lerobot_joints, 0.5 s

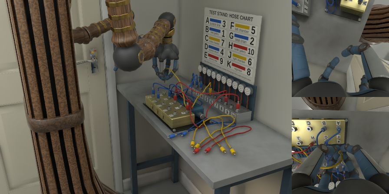R joints -6 5 -38 101 8 -99 0, 447 112 998, 1 13 -99, 71 70 10, 8, tips 0 -14 178, 14 0 179, 0 14 179, -14 0 178. L joints 2 -19 19 121 21 -99 43, 403 333 1001, 15 -21 -97, -51 -85 11, 17, tips 0 18 163, 146 0 157, 0 -18 163, -143 0 160. Torso joints 678. Camera -202 -1204 1485, 35 86 -38, 92 -39 -3
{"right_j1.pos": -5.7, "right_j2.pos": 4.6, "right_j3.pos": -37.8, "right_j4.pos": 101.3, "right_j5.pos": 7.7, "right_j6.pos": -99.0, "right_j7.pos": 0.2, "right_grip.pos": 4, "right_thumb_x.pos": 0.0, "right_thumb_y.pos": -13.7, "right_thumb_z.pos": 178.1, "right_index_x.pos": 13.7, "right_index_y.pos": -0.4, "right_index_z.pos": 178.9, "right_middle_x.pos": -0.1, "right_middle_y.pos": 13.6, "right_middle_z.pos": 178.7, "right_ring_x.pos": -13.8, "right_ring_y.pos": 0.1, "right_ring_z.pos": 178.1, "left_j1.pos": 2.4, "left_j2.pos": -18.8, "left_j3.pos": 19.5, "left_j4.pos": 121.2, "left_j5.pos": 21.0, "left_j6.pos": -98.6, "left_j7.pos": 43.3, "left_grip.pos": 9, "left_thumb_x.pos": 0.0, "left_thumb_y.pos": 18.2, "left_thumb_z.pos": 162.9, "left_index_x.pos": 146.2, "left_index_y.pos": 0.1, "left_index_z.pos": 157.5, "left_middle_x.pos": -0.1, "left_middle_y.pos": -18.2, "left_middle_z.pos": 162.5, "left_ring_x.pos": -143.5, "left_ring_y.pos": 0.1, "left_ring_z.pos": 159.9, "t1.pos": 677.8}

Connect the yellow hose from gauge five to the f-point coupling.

{"right_j1.pos": -6.0, "right_j2.pos": 4.3, "right_j3.pos": -37.8, "right_j4.pos": 96.1, "right_j5.pos": 7.1, "right_j6.pos": -93.5, "right_j7.pos": -0.2, "right_grip.pos": 0, "right_thumb_x.pos": 1.0, "right_thumb_y.pos": 14.3, "right_thumb_z.pos": 158.1, "right_index_x.pos": -29.3, "right_index_y.pos": 0.7, "right_index_z.pos": 143.9, "right_middle_x.pos": 2.8, "right_middle_y.pos": -27.4, "right_middle_z.pos": 146.7, "right_ring_x.pos": 24.9, "right_ring_y.pos": -0.2, "right_ring_z.pos": 145.3, "left_j1.pos": 2.1, "left_j2.pos": -15.9, "left_j3.pos": 15.9, "left_j4.pos": 117.0, "left_j5.pos": 7.4, "left_j6.pos": -100.3, "left_j7.pos": 59.5, "left_grip.pos": 9, "left_thumb_x.pos": 0.0, "left_thumb_y.pos": 18.3, "left_thumb_z.pos": 163.0, "left_index_x.pos": 146.1, "left_index_y.pos": 0.1, "left_index_z.pos": 157.6, "left_middle_x.pos": 0.0, "left_middle_y.pos": -18.9, "left_middle_z.pos": 161.9, "left_ring_x.pos": -146.2, "left_ring_y.pos": 0.1, "left_ring_z.pos": 157.2, "t1.pos": 677.8}
